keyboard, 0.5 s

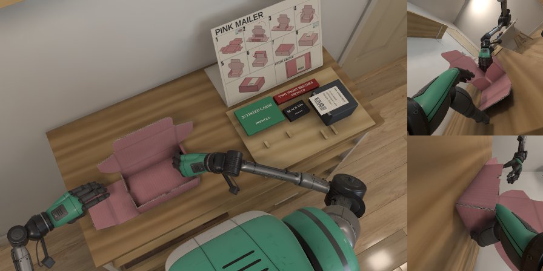R -49 1183 497, -29 69 66, -90 4 -44, 6, tips 12 36 123, 21 56 124, 5 56 124, -13 56 121, -27 58 109. L -322 1138 330, 42 78 46, -70 60 -38, 96, tips 15 12 123, 21 -106 124, 4 -106 125, -12 -107 121, -28 -104 102. Base. Camera 2004, 1 90 44, 100 -1 0

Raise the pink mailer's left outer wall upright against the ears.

R> x6 L> d31 f3 w17 i5 l9
